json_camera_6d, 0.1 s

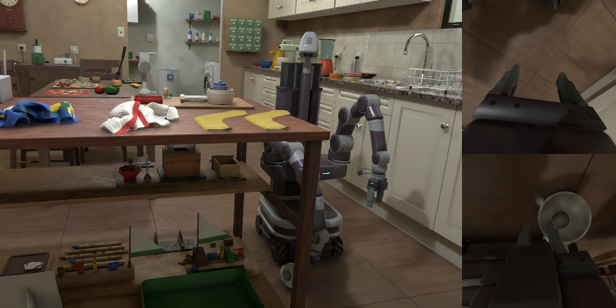R 351 548 1873, -23 79 57, -86 10 -49, 34. L 694 235 1875, -4 97 26, 76 -14 64, 76. Base. Camera 1091, 4 -97 -26
{"right": {"position": [0.351, 0.548, 1.873], "rotation": [0.446, 0.605, -0.660, -0.864, 0.100, -0.493], "gripper": 0.034}, "left": {"position": [0.694, 0.235, 1.875], "rotation": [-0.649, -0.220, 0.728, 0.760, -0.137, 0.636], "gripper": 0.076}, "base": [0.000, 0.000, 0.000]}

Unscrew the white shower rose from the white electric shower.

{"right": {"position": [0.346, 0.561, 1.882], "rotation": [0.447, 0.602, -0.662, -0.864, 0.100, -0.493], "gripper": 0.034}, "left": {"position": [0.694, 0.235, 1.875], "rotation": [-0.649, -0.220, 0.728, 0.760, -0.137, 0.636], "gripper": 0.076}, "base": [0.000, 0.000, 0.000]}
